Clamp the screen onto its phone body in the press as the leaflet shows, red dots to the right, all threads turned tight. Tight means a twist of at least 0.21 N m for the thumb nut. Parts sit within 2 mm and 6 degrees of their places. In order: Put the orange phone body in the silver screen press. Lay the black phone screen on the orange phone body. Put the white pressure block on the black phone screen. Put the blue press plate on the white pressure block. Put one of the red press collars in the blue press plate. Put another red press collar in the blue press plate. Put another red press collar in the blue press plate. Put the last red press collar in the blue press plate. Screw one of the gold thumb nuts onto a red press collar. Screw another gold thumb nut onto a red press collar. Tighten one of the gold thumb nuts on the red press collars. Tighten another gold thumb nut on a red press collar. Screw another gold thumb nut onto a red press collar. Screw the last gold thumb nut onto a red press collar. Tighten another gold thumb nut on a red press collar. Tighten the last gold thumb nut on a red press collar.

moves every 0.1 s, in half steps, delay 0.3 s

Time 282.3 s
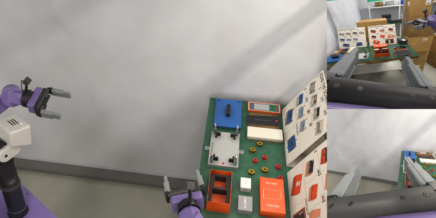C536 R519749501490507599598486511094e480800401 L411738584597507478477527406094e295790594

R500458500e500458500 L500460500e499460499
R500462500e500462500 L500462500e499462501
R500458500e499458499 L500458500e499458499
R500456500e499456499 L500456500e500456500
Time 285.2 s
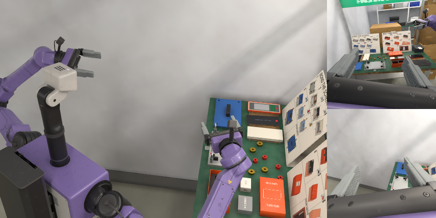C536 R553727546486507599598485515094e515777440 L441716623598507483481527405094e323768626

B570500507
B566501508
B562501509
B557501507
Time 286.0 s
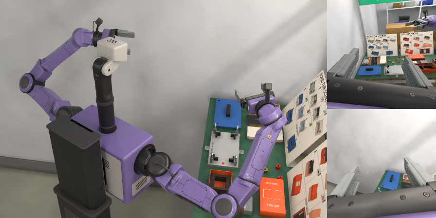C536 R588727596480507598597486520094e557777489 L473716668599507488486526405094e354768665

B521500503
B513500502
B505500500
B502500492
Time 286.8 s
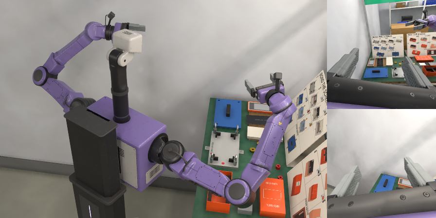C536 R599727610481507598597485520094e570777506 L484716681599507488486527405094e366768680

R500500497 B510500437
B511499430
B512499425
R501500499 B512499422
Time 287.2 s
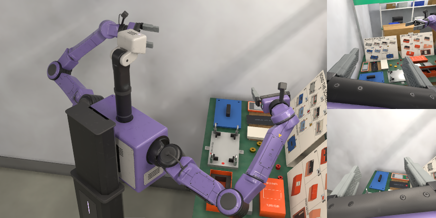C536 R604727592494507600599485507094e562777495 L499716679596507474473527407094e380768692

L501500499 B512499421
B512499421
R499500499 B512499423
B511499428
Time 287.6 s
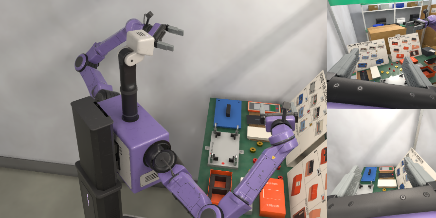C536 R607727562516507598598485485094e545777477 L524716670588507454453527416094e410767709

B510499435
B509499444
R499498501 L497500503 B508500453
B506500464
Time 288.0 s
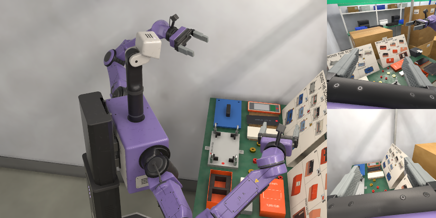C536 R603727533537507592592486464094e523777463 L547716656576507435436527428094e444767719

R500498503 B504500476
R500498503 B501500488
R501500504 L497498503
hold
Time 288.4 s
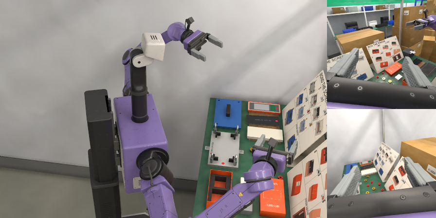C536 R598727516549507587587486452094e509777457 L558716646567507426427527437094e467768722

hold
hold
hold
hold
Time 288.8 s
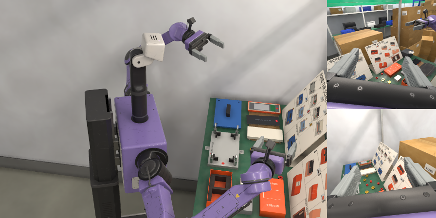C536 R597727515550507586586485451094e506777456 L558716645566507425427527438094e470768722

L510512507503498503500
L523526517504494507500
L541544527507490513500
L556560538509486516500
L567574547512484519500
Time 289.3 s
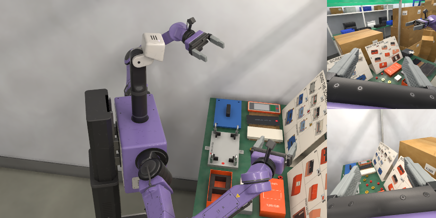C536 R597727515550507586586485451094e506777456 L559716645566508425427527437094e470768722

L577586554513480523500
L582590557513478526500
L584592559512478527500
L582592557512478527500
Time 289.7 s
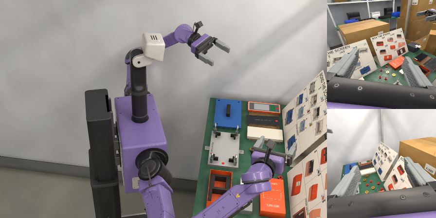C536 R597727515550507586586485451094e506777456 L568726651570517431429523433094e471768722

L581592559512478527500
L581592559512476527500
L581592562512476527500
L581592562510476526500
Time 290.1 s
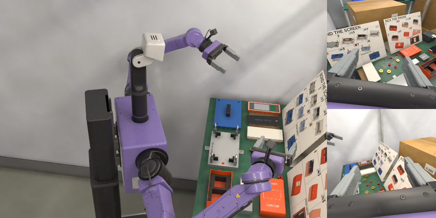C536 R597727515550507586586485451094e506777456 L582743661574534442435517426094e475766722

L580592560509474527500
L580592560507474529500
L578590559507474529500
L580590560506474527500
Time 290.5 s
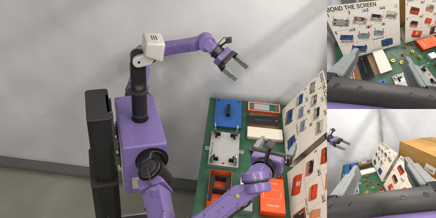C536 R597727515550507586586485451094e506777456 L597759672574550455443512419094e481761721

L580590557506474527500
L578588559506474527500
L578588559506474527500
L578588559506474527500
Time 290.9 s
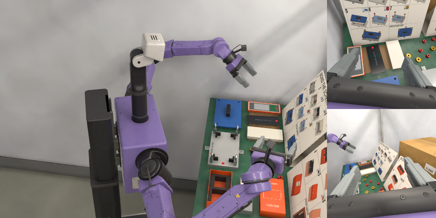C536 R597727515550507586586485451094e506777456 L611775683570564469454506411094e492756717

L577590557505474526500
L574592554503474524500
L566596548502476523500
L548598535502482517500
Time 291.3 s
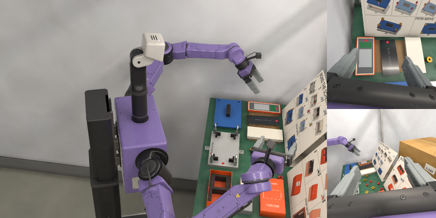C536 R597727515550507586586485451094e506777456 L625792693561577481467502405094e508753710

L527594521
L511574509
L503552503
L500528500
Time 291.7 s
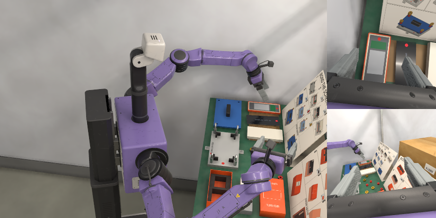C536 R597727515550507586586485451094e506777456 L637809702551586490481500402094e525759700

hold
hold
hold
L501510499
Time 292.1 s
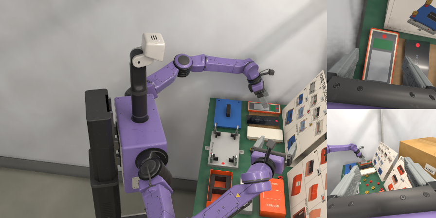C536 R597727515550507586586485451094e506777456 L638820703550586491482500402094e527764699

L501520499
L500532497
L500534497
L499532499
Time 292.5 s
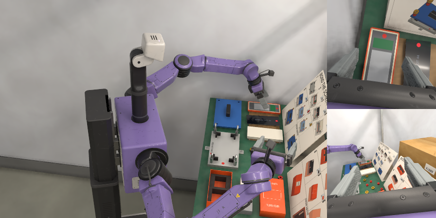C536 R597727515550507586586485451094e506777456 L638821703550586491482500402094e527764699

L500526500
L500516500
hold
hold
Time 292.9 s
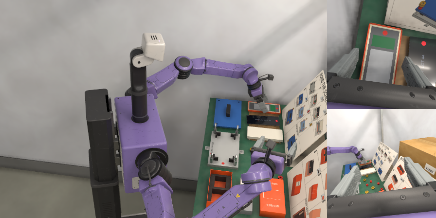C536 R597727515550507586586485451094e506777456 L638827702550586491482500402094e528766699

hold
L500500500500500500460
L500500500500500500460
L500500500500500500460
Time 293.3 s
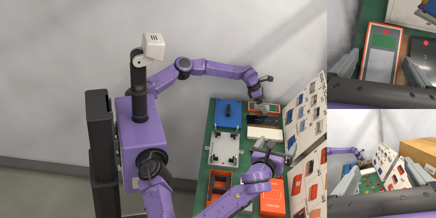C536 R597727515550507586586485451094e506777456 L638828702550586491482500402094e528767699

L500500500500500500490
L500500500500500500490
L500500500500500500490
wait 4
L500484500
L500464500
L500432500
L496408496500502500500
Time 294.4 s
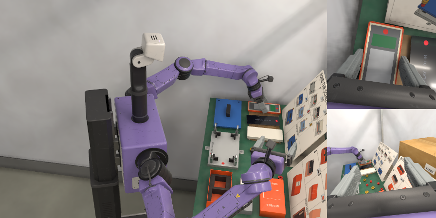C536 R597727515550507586586485451094e506777456 L638828702550586491482500402078e528767699

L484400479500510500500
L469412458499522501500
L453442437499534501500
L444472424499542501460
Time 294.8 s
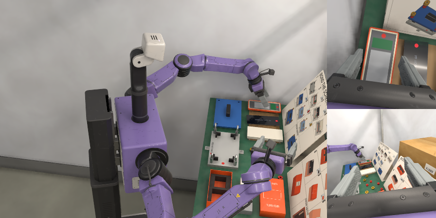C536 R597727515550507586586485451094e506777456 L638816702550586491481500402078e527763699

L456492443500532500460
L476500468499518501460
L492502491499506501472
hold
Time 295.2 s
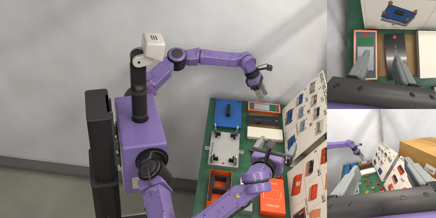C536 R597727515550507586586485451094e506777456 L630806691548586481462500407035e521757703

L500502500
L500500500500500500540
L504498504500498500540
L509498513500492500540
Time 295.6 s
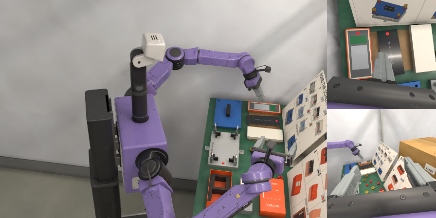C536 R597727515550507586586485451094e506777456 L628806689546586478458500409000e519756705

L519500526500486500540
L529500541500478500540
L539508554500472500516
L544522563500468500500
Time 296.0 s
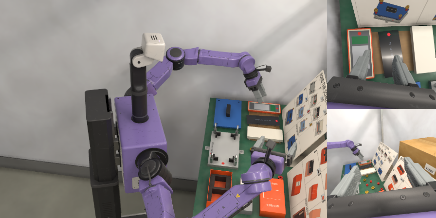C536 R597727515550507586586485451094e506777456 L629806690547586479460500408064e519757704

L539542554503472500500
L525558536501482499500
L512560516
L503550506
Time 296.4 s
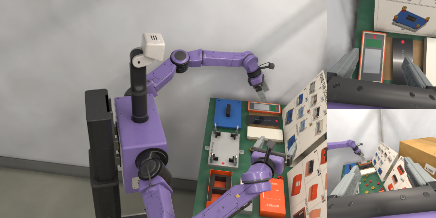C536 R597727515550507586586485451094e506777456 L636808700549586487476499403094e524758700

L500532500500498500500
hold
hold
hold
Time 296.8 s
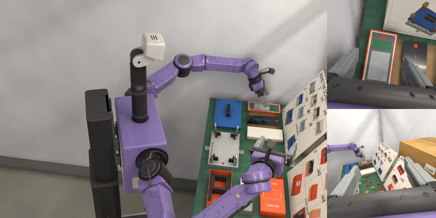C536 R597727515550507586586485451094e506777456 L638818703550586490482500402094e528763699

L499510501
L499522501
L500534500
L500538500
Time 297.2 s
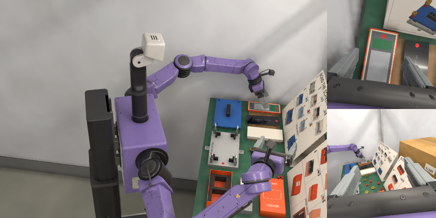C536 R597727515550507586586485451094e506777456 L638819702550586491482500402094e528764699

L500536500
L500530500
L500518500
hold
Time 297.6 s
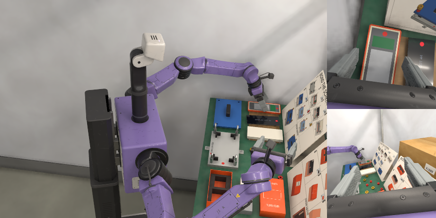C536 R597727515550507586586485451094e506777456 L638825703550586491482500402094e528766699

hold
hold
L500498500501500499460
L500498500501500499460
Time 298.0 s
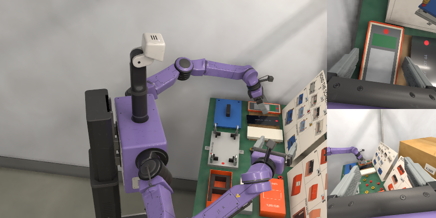C536 R597727515550507586586485451094e506777456 L638829703550586491482500402094e528768699

L500500500500500500460
L500500500500500500490
L500500500500500500490
L500500500500500500490
hold
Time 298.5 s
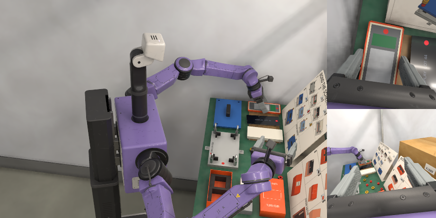C536 R597727515550507586586485451094e506777456 L638828703550586491482500402078e528768699

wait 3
L500484500
L500464500
L500430500
L496408496500502500500
L484398479500510500500
L471406459500522500500
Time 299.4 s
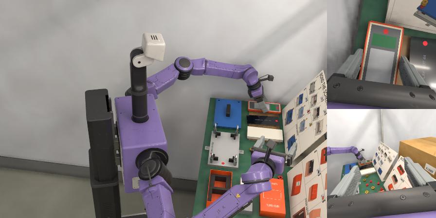C536 R598727515550507586586485451094e506777456 L638826703550586491482500402078e528767699

L455436439500534500500
L442466425500542500500
L437490417500546500500
L436498415499546501500
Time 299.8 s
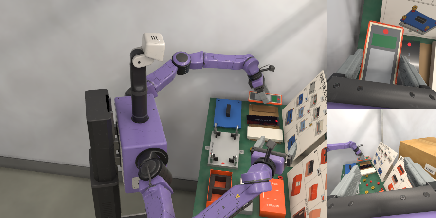C536 R597727515550507586586485451094e506777456 L636810699550586488477500403078e525759700

L436500412499546501500
L434500414499546501500
L434500414500548500500
L433500415499548501500
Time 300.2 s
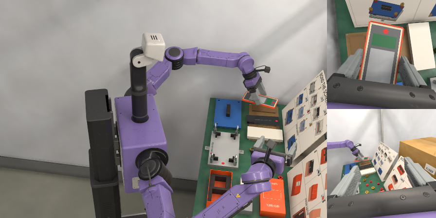C536 R597727515550507586586485451094e506777456 L626806686545586476452501412078e517757706

L433500415499548501500
L433498415499548501500
L433498415500548500500
L433500415500546500500
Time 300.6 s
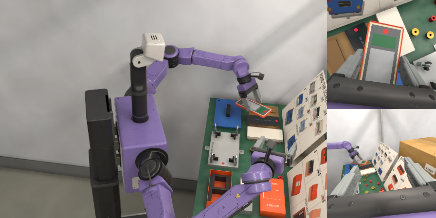C536 R597727515550507586586485451094e506777456 L614806671536586465429501429078e512756709

L433500415499546501500
L431500416499546501500
L433500418499548501500
L433500418500548500500
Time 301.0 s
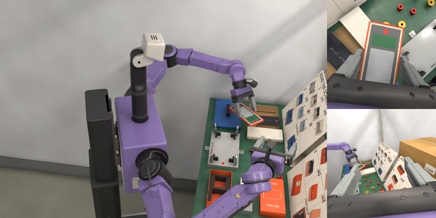C536 R597727515550507586586485451094e506777456 L603806656525586456412501452078e511756710

L433498418500548500500
L431500419499546501500
L431504419499546501500
L437516425499544501500
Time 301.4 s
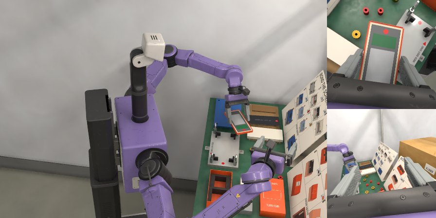C536 R597727515550507586586485451094e506777456 L591806641511586451402500480078e512756709

L450544443500534500500e523502484
L468568465500522500500
L485570484
L494554497
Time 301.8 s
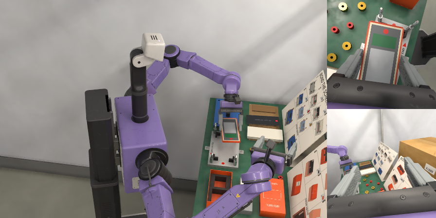C536 R597727515550507586586485451094e506777456 L579807627496586450400500508078e515755707

L499530501
hold
hold
hold
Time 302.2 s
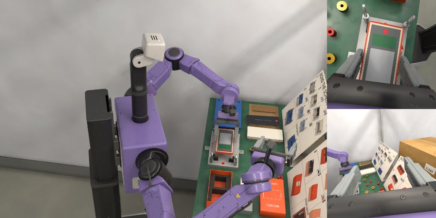C536 R597727515550507586586485451094e506777456 L575818622491586450402500518078e518758705

L501504499
L501510499
L501514499
L501514499
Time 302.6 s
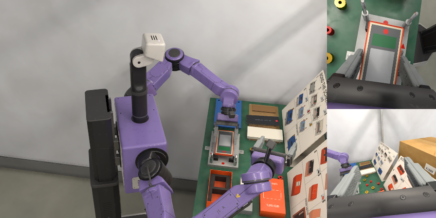C536 R597727515550507586586485451094e506777456 L574820622491586450402500518078e518758705

L500516500
L500520500
L499524501
L500522500
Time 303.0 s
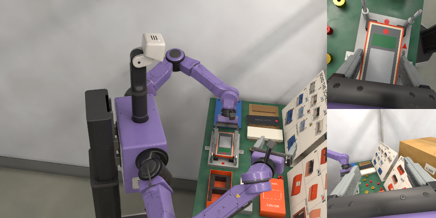C536 R597727515550507586586485451094e506777456 L575823622491586450402500518078e519759705

L500512500
hold
hold
L500500500
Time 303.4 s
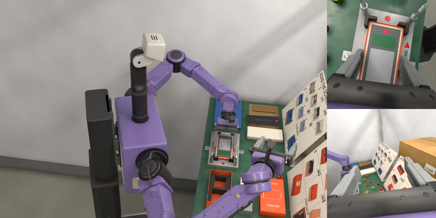C536 R597727515550507586586486451094e506777456 L575827622491586450402500517078e520761705

hold
L500502500500500500516
hold
hold
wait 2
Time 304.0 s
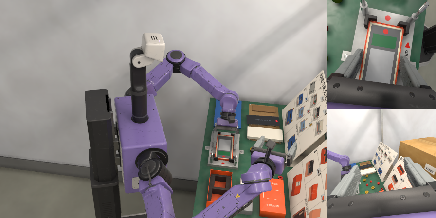C536 R597727515550507586586485451094e506777456 L575827622491586450402500517094e520761705

hold
L500484500
L500466500
L500438500
L501420501500498500500
L514410512500488500500
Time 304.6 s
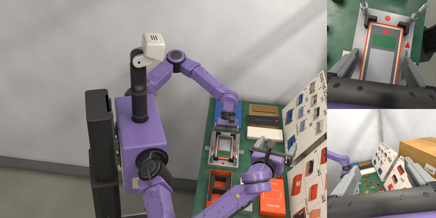C536 R597727515550507586586485451094e506777456 L575826622491586450402500517094e520761705

L529416525500476500496
L544440539500466500500
L552468545500460500500
L555490548500458500500
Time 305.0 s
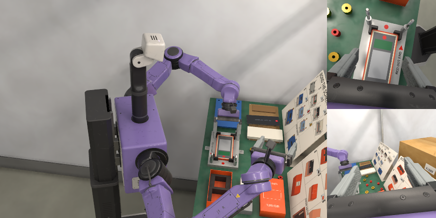C536 R597727515550507586586485451094e506777456 L576812623493586450401500513094e518756705

L556498549500456500500
L556500549500456500500
L556500552500456500500
L556500552500456500500
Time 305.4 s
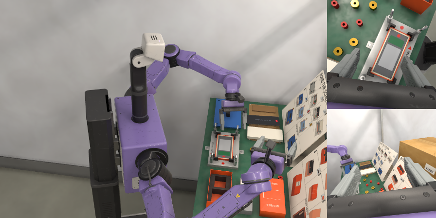C536 R597727515550507586586485451094e506777456 L585806630506586450401500489090e514754707

L556500552500456500500
L554500550500456500500
L554500550501458499500
L553500552501456499500
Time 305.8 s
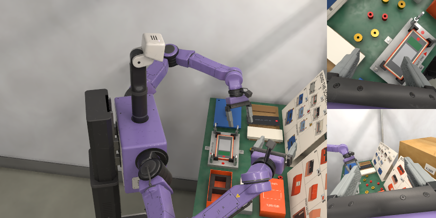C536 R597727515550507586586485451094e506777456 L595806640519586453407499462090e513755708

L553500552501456499500
L554500553500456500500
L554500553500456500500
L554500553500456500500
